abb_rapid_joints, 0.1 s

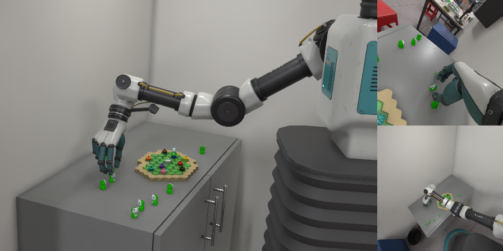R joints 48 9 54 42 -91 -73, 596 -219 45, -1 0 -100, 33 94 -1, 35, tips 15 22 124, 24 71 126, 6 72 125, -10 41 66, -21 39 60. Torso joints 367. Base. Camera 390 1076 607, 0 -95 -31, -100 -2 7
MoveAbsJ [47.5,9.5,53.9,42.1,-90.6,-72.9], vmax, fine, tool0;
g_MoveTo 34.8;
Set_thumb [15.1,21.9,124.4];
Set_index [23.8,71.4,125.7];
Set_middle [6.5,72.2,125.4];
Set_ring [-9.6,40.6,65.7];
Set_little [-21.4,38.8,59.5];
Set_torso [367.2];
Set_base [0.0,0.0,0.0];

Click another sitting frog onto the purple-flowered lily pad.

MoveAbsJ [47.5,9.5,54.0,42.1,-90.4,-72.9], vmax, fine, tool0;
Set_thumb [15.1,22.0,124.4];
Set_index [23.8,71.9,125.6];
Set_middle [6.5,72.5,125.4];
Set_little [-21.2,38.8,59.6];
Set_base [-0.1,-0.1,0.0];
